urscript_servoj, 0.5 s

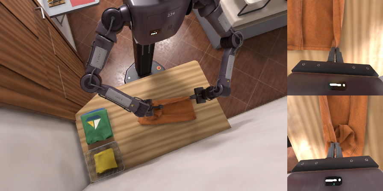R joints 61 44 -89 89 -61 -4 52, 438 -141 80, -8 30 -95, 97 -20 -14, 4. L joints 53 34 -76 66 -73 -6 14, 462 176 43, -19 -24 -95, -97 20 14, 3. Torso joints 846. Base. Camera 605 -276 1159, -24 10 -96, 34 94 1
servoj([1.0581, 0.7636, -1.5607, 1.5541, -1.0629, -0.0744, 0.9099]) # right
rq_move(247) # right
servoj([0.9181, 0.6008, -1.3199, 1.1531, -1.2811, -0.1099, 0.2450]) # left
rq_move(247) # left
set_torso([0.846])
set_base([0.000, 0.000, 0.0000])

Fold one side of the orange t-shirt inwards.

servoj([1.0429, 0.6478, -1.5946, 1.3536, -1.0640, -0.0502, 0.8407]) # right
rq_move(250) # right
servoj([0.9421, 0.5218, -1.3586, 1.0476, -1.2975, -0.1368, 0.2408]) # left
rq_move(248) # left
